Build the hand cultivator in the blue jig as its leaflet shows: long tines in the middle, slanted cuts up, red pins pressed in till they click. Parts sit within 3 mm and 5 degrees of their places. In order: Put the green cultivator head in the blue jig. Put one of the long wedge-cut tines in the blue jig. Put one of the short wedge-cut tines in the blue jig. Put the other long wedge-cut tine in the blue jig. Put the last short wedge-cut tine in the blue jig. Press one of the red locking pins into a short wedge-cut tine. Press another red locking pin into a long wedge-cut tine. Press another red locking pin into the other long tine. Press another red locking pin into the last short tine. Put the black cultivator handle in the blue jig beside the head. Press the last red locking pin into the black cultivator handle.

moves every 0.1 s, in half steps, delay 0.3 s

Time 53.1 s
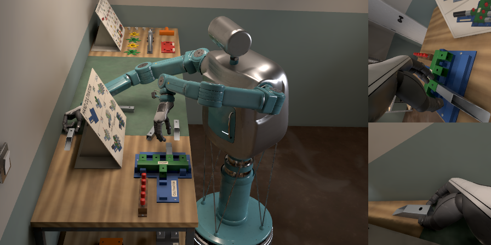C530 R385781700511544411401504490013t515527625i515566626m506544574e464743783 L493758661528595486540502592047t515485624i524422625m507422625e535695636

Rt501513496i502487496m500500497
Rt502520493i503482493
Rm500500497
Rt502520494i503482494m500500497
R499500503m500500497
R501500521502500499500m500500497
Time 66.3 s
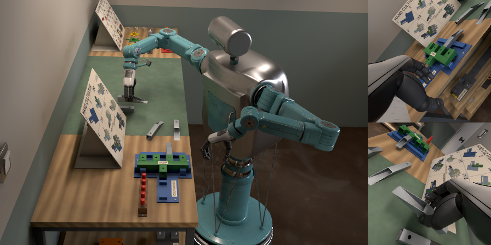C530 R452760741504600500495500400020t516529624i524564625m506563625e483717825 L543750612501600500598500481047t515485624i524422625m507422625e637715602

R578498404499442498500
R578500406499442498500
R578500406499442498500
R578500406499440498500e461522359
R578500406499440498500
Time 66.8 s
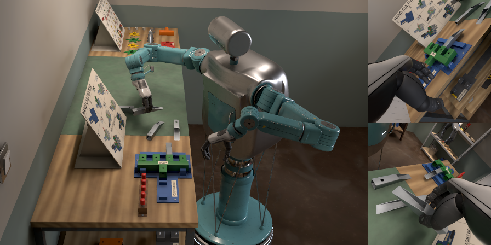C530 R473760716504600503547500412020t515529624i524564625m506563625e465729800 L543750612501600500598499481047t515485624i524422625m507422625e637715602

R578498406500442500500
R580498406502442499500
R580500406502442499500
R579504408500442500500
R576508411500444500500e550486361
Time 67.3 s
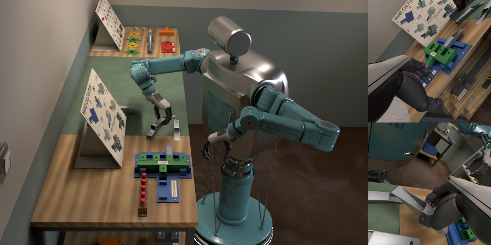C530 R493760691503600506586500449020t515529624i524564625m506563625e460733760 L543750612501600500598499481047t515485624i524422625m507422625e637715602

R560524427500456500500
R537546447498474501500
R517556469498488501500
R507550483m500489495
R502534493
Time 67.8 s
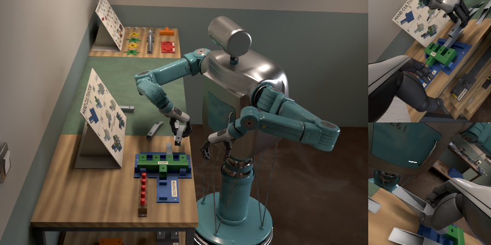C530 R511764669500600508600500494020t515529624i524564625m506563625e471733729 L544750612501600500598500481047t515485624i524422625m507422625e637715602

R499514498
hold
hold
R503502497497500499500
R504506492495498497500
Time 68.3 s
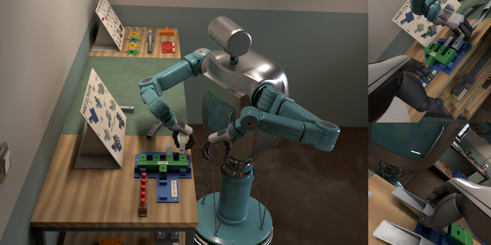C530 R512773666500600508600500497020t515528624i524563625m506563625e473737727 L543750612500600500598500481047t515485624i524422625m507422625e637715602

R503504491
R501500491
R504496494
R505494496
R503498495496498501500
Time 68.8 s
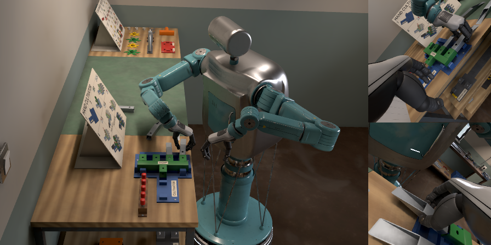C530 R513774664501600506600499498020t515528624i524563625m507563625e474737726 L543750612500600500598500481047t515485624i524422625m507422625e637715602

R497502492492494501500
R494508489489488499500
R492510488487486500500
R493506492
R497502497496496499500
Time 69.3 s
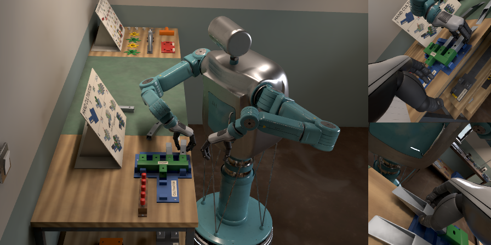C530 R513774662501600501600499502020t515528624i524563625m506563625e474737725 L543750612500600500598500481047t515485624i524422625m507422625e637715602

hold
R501500502500500500500
hold
hold
R499500490
R499500479
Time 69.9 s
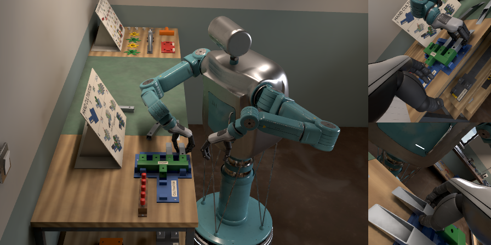C530 R512775661501600497600499507020t515528624i524563625m507563625e475738725 L543750612500600500598500481047t515485624i524422625m507422625e637715602

R502500474
R504500473
R502500476e512484479
R501500478e509480482
R502500480e508480485
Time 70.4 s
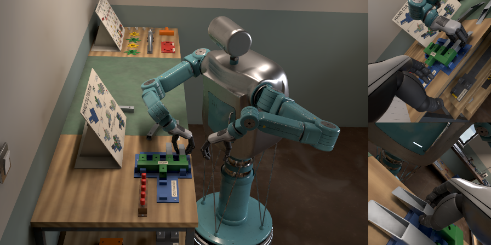C530 R512775657501600497600499507020t515528624i524563625m507563625e478737721 L543750612500600500598500481047t515485624i524422625m507422625e637715602

R501500485e508484487
R501500491
R501500496
hold
hold
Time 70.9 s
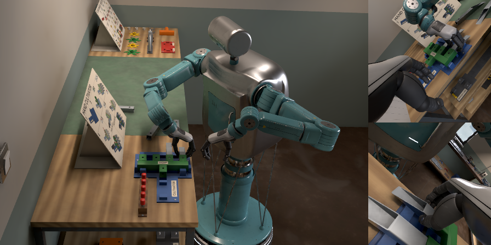C530 R512775652501600497600500507020t516528624i524563625m507563625e480732718 L543750613500600500598500481047t515485624i524422625m507422625e637714602

R499500498t499508498i500497499m500495498
R500500500t499500500i500499500m500499500e493492504
R500500500t500499500i500501500m500501500
R500496500t500499500i500502500m500502500
R500478500t500498500i500503500m500502500e494480500
R499454503t500498500i500503500m500503500e488458502
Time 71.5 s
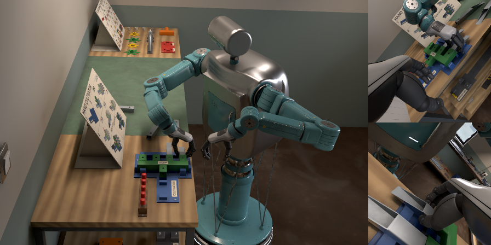C530 R512775652501600497600500507022t516527624i524564625m507563625e479731718 L543750612500600500598500481047t515485624i524422625m507422625e637715602

R491430516500502500500t500492500i500509500m500510500e477444514
R480418534500506500500t500491500i500510500m500512500e467450532
R462444563502512499500t499492500i500509500e447474568
R448482589502518499500e435504596
R440506603504520499500e438522611
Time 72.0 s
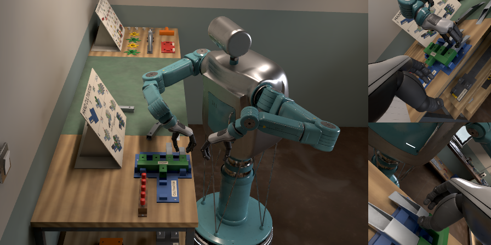C530 R511764654500600497600500505034t516522624i524571625m507571625e474721721 L543750612500600500598500481047t515485624i524422625m507422625e637715602

R438510605504518499500
R439512607504518499500m499500500
R439514607504520499500
R436514606504520499500e483506624
R438514603504518501500e492500621
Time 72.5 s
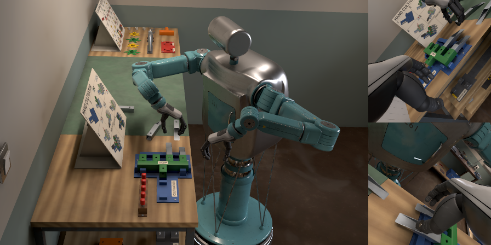C530 R497760679500600498599500490047t515516624i524577625m507578625e460725750 L543750612500600500598500481047t515485624i524422625m507422625e637715602

R445526594503516501500e503504609
R455538579502514499500
R470542550502510499500
R487542523
R496526506
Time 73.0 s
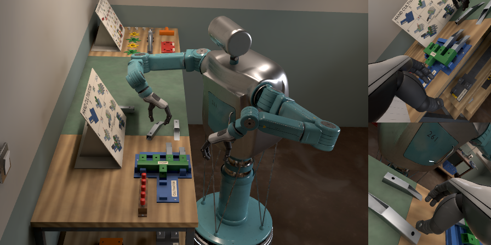C530 R482765705500600499596500473047t515516624i524577625m506578625e459727781 L543750612500600500598500481047t515485624i524422625m507422625e637714602

hold
R500500500
hold
R500504500t500503500i500498501m500497500
R500518500t500505500i500496501m500495500
R500532500t500505500i500495500m500495500
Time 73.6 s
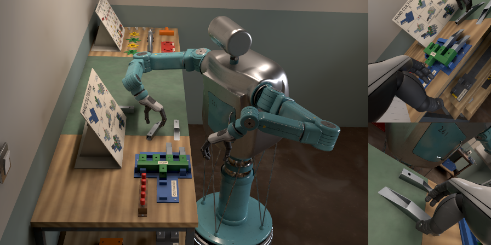C530 R479772710500600500595500470047t515516624i524577625m506578625e460729784 L543750612500600500598500481047t515485624i524422625m507422625e637714602

R500540500t500505500i500494500m500495500
R501538502t500504500i500494500m500495500
R499522503t500504500i500494500m500495500
R498508501t500504500i500494500m500495500
Rt500504500i500494500m500495500
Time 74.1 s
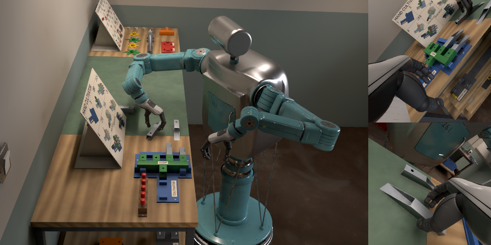C530 R479779710500600500595500470036t515521624i524572626m506572625e461732784 L543750612500600500598500481047t515485624i524422625m507422625e637714602

Rt500505500i500499500m500495500
Rt500505500m500494500
Rt500501500i500499500m500499500
Rt500506498i499494499m500497498
R500498500t501513497i499491498m500494497
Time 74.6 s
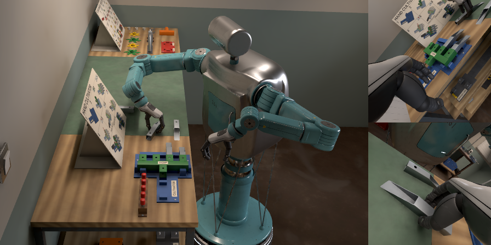C530 R479781711500600500595500470023t515527625i524565626m506564626e461733784 L543750612500600500598500481047t515485624i524422625m507422625e637714602

R500494500t501517495i498490497m500491496
R500486500m500492497
R500474500t501517495i499490497m500491497
R502460499
R502432493502498499500e492468488
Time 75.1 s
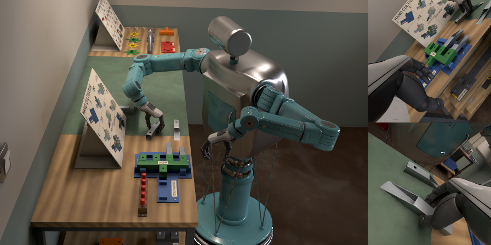C530 R479780711500600500595500470020t515528624i524563625m506563625e461732784 L543750612500600500598500481047t515485624i524422625m507422625e637714602

R502410480502494499500t502517495e487458468
R504424444504484501500e485466418
R507454407506472500500e490480370
R507480384506466500500e505486344
R510494379506464500500e522488341
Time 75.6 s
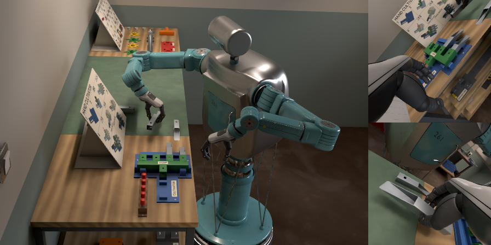C530 R479763705500600501597500475020t515528624i525562625m507563625e458725776 L543750613500600500598500481047t515485624i524422625m507422625e637714602

R511506382506464500500e542486342
R509516389504468501500
R507534415503476501500
R505554446501486502500
R499558473
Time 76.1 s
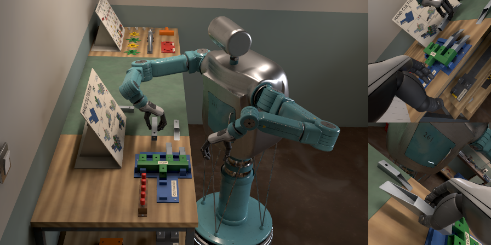C530 R481761675500600507600499507020t515528624i525562625m507563625e465721735 L543750612501600500598500481047t515485624i524422625m507422625e637715602

R497546486
R500526494
hold
hold
hold
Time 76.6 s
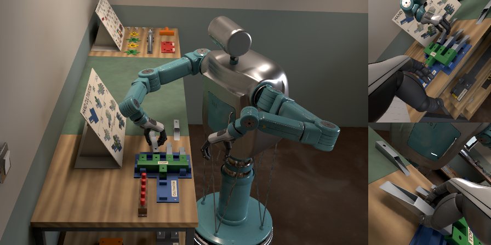C530 R482773667499600508599500513020t515528624i525562625m507563625e472726724 L543750612501600500598500481047t515485624i524422625m507422625e637715602

R501502497502504499500
R503506495502506499500
R504504492
R501500491500502500500
R497496492
R496496495t503518495i498491498m499491496
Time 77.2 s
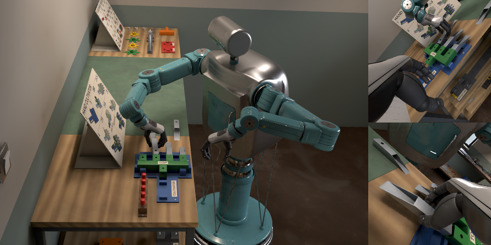C530 R482774666499600509599500510020t515528624i525562625m507563625e473726724 L543750612500600500598500481047t515485624i524422625m507422625e637715602

R501498496496504499500
R504502492494508500500
R508508491489512499500
R511510490487512498500
R508506493491508499500
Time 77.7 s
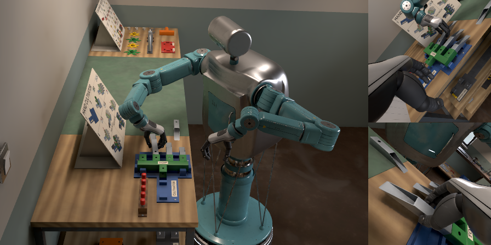C530 R482774665500600507600500508020t515528624i524562626m507563626e473726724 L543750612500600500598500481047t515485624i524422625m507422625e637715602

R503502497496504499500
hold
hold
R499500490
R499500479
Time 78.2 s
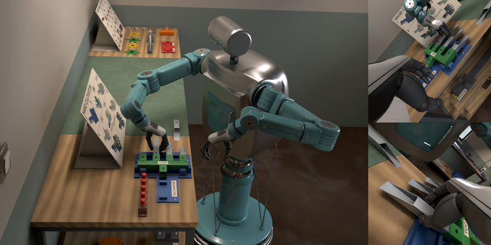C530 R484775662501600500600499501020t515528624i524562626m507563625e471729727 L543750612500600500598500481047t515485624i524422625m507422625e637715602

R501500472
R502500474
R501500477e520484470
R501500477e520482472
R501500478e519484475
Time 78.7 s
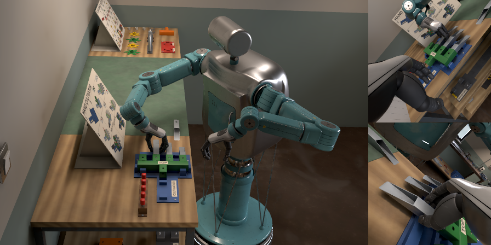C530 R484775658501600500600499501020t515528624i524562626m507563625e475728722 L543750612500600500598500481047t515485624i524422625m507422625e637715602

R501500485e516490480
R499500492e509494490
hold
hold
R499500498t502513496i499493497m499493497
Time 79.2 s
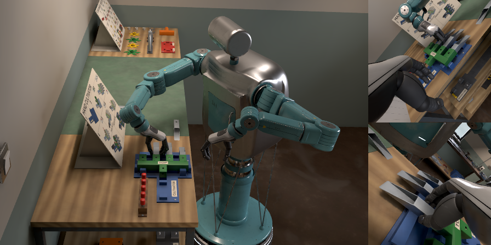C530 R485775654501600500600499501020t516528624i524562626m507563625e479724716 L543750613500600500598500481047t515485624i524422625m507422625e637715602

R500500500t500505499i500498499m500498499
Rt500499500i500501500m500501500
R500496500t500499500i500501500m500501500
R500478500t500498500i499502500m500502500
R499456503t500498500i500502500m500502500
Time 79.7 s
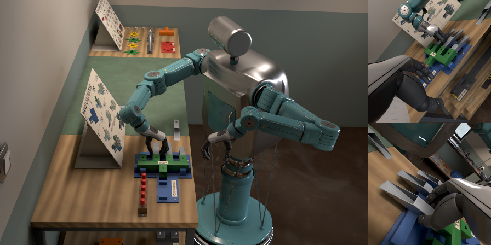C530 R485775654501600500600499501021t516527625i525563626m507564625e479724716 L543750612500600500598500481047t515485624i524422625m507422625e637715602

R503430516t500495500i499507500m500506500e476462523
R511420534t499490500i500512500m500510500e460458543
R519444563i499512500m500511500e443476574
R527478586502498499500
R533502603
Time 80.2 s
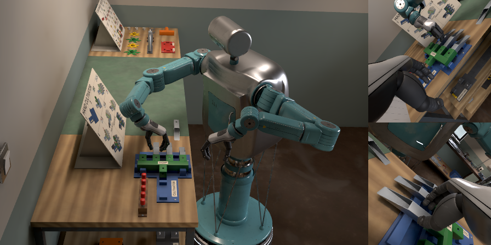C530 R485764656500600500600500501030t516523625i524568626m507569626e474717721 L543750612500600500598500481047t515485624i524422625m507422625e637715602

R535510611501498497500
R536512614e460512608
R537512616501498497500
R537512616502498499500i500499500
R536514614502498499500
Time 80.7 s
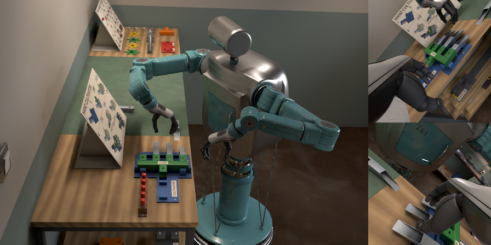C530 R493760680500600500600500502048t515515625i523578626m507578626e460719748 L543750612500600500598500481047t515485624i524422625m507422625e637715602

R534522607
R529536594501498497500e501514584
R522544564
R511544534
R504530511
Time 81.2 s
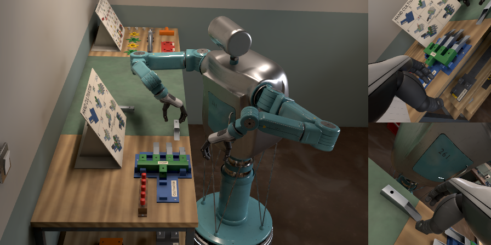C530 R503765709499600500600501503048t515515625i523578626m507578626e458722773 L543750613500600500598500481047t515485624i524422625m507422625e637715602

R501514504
hold
R500500500
hold
hold
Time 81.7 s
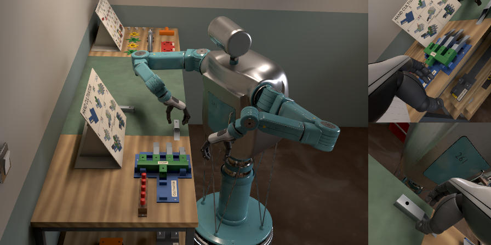C530 R505772716500600500600500504048t515515625i523578626m507578626e458725778 L543750612500600500598500481047t515485624i524422625m507422625e637715602

R500518500t500504500i500494500m499495500
R500534500t500506500m499494500
R500542500i500493500
R498536501t500505500i500493500m500494500
R500522500t500505500i500493500m500494500
R500508500i500493500m500494500
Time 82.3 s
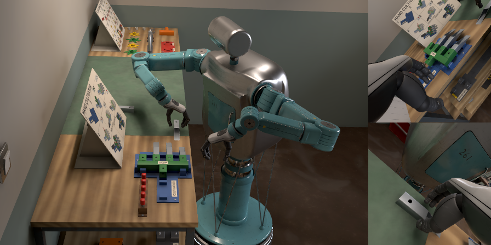C530 R505778715500600500600500504038t515520625i523572626m506573626e459728778 L543750612500600500598500481047t515485624i524422625m507422625e637715602

Rt500505500i500493500m500494500
Rt500505500i500498500m500494500
Rt500505499i500500499m500494499
Rt500500499m500494500
Rt500507498i500493498m500497498
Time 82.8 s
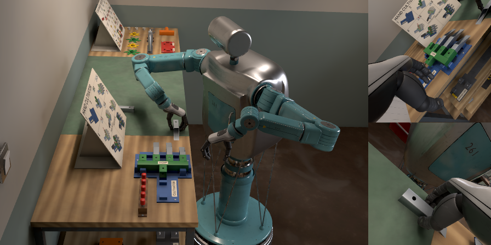C530 R505781716500600500600500504023t515525625i524563626m506564626e459730778 L543750612500600500598500481047t515485624i524422625m507422625e637715602

Rt501514497i499490498m500495497
R500494500t501520495i499489498m500493496
R500486500
R500474500i498490497
R500460500t502518495
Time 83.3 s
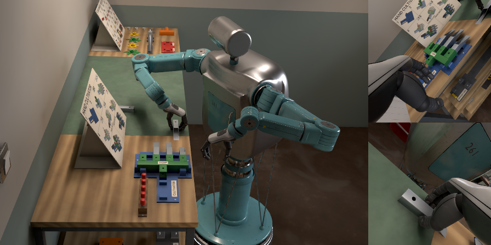C530 R505780716500600500600500504020t515527624i524561626m506562625e459730778 L543750612500600500598500481047t515485624i524422625m507422625e637715602

R497430497500504500500e496460499
R493408492500512500500
R487424479498534501500
R477458468498558501500
R470482462500570500500
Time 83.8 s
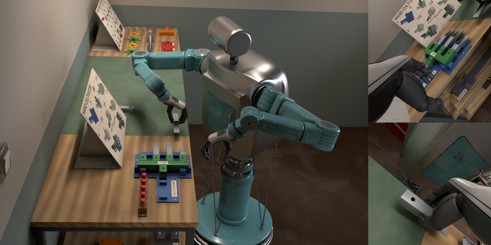C530 R504766715500600500600500500020t515527624i524561626m507562625e458722778 L543750612500600500598500481047t515485624i524422625m507422625e637715602

R470494460498572501500e505486534
R471500459498572501500e505486528
R471500459498574501500e504486524
R471500459496574501500
R471500459497572503500
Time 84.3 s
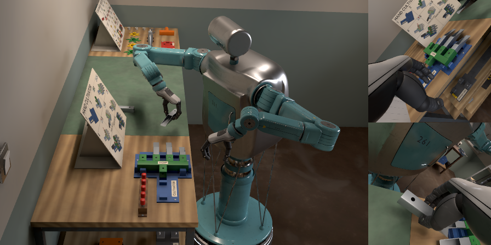C530 R497760705499600500583501443020t515527624i524561626m507562625e459718785 L543750612500600500598500481047t515485624i524422625m507422625e637715602

R472500461499572503500
R471500459499572503500t503518495
R471500459499572503500
R471500459499574503500
R471500459499574503500
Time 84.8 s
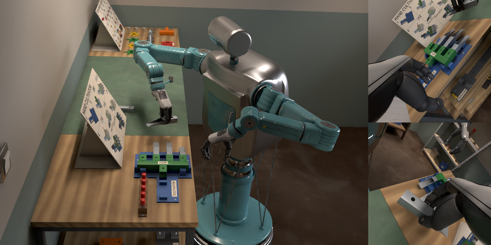C530 R489760695497600500530501404020t515527624i524561626m507562625e459715785 L543750612500600500598500481047t515485624i524422625m507422625e637715602

R471500457499574504500e493488435
R471500457499572504500e497486423
R471500457501572504500e501488415
R471500459501574504500e505492410
R470500460501574504500e511492408
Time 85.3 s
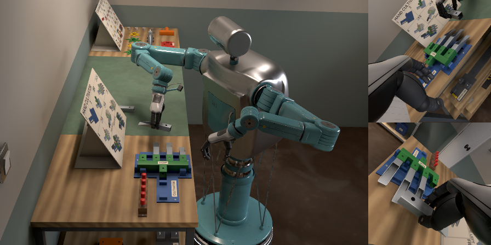C530 R481760684496600502464501407020t515527624i524561626m507562625e457712771 L543750612501600500598500481047t515485624i524422625m507422625e637715602

R469500458501574504500e517492408
R471502457503572503500
R471504459503572503500t503518495i498489496
R474512460503568501500e533496415
R480534465501552502500e530494433
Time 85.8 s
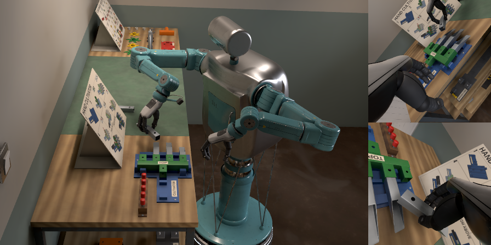C530 R473760673497600506414501449020t515527624i524561626m507562625e461710747 L543750612501600500598500481047t515485624i524422625m507422625e637714602

R489554472501532502500e523514450
R496558482501514502500e513528470
R499548490e508526485
R500524494
Rm499494498
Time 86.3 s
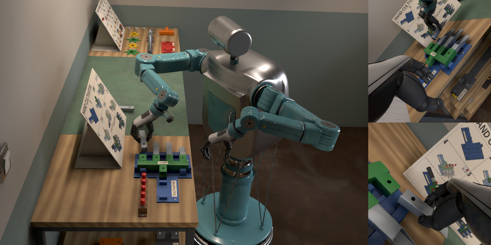C530 R469770665499600508401501487020t516527624i523561626m507562625e467713732 L543750612501600500598500481047t515485624i524422625m507422625e637715602

R500500500
hold
R500500500
R496504495496502499500
R495508491493502498500
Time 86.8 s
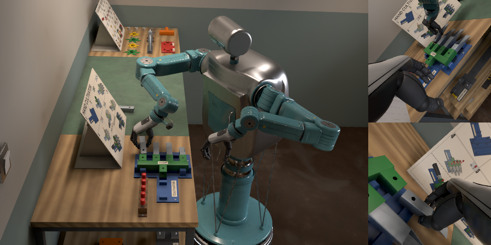C530 R469773664499600508401500487020t516527624i523561626m506562625e467715731 L543750612500600500598500481047t515485624i524422625m507422625e637714602

R495506491495502497500
R497500492497500499500
R497496492
R498494494
R500498494496504499500
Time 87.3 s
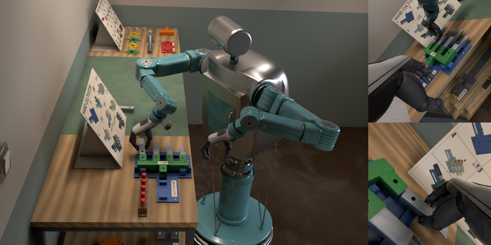C530 R468774662500600505401501488020t516527624i523561626m506562625e467716731 L543750612500600500598500481047t515485624i524422625m507422625e637714602

R504502492491508499500
R509508489489510499500
R511508484487512498500
R509504484489508499500
R505502490t507518495
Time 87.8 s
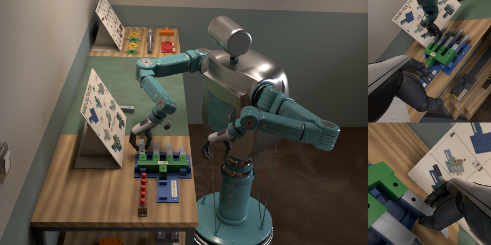C530 R468775661501600500400501493020t514527624i523561626m506562625e467717731 L543750613500600500598500481047t515485624i524422625m507422625e637714602

hold
hold
R500498500504494501500
R496496508509490501500
R494494515511488501500
R496494518511490501500
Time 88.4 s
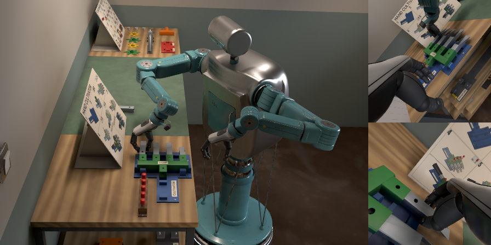C530 R469775660501600496400501496020t514527624i523561626m506562625e468718731 L543750613500600500598500481047t515485624i524422625m507422625e637714602

R496496512506494500500
Rt502519495i499488496m500496498
R500500500
hold
hold
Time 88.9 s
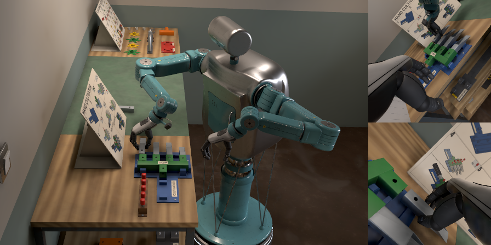C530 R468774663500600504401501488020t517526625i523562626m506561625e467716732 L543750612500600500598500481047t515485624i524422625m507422625e637714602

R501500496504496501500
R502500493506492500500
R502500493506490500500
R500500494504492501500
R499500492502496499500
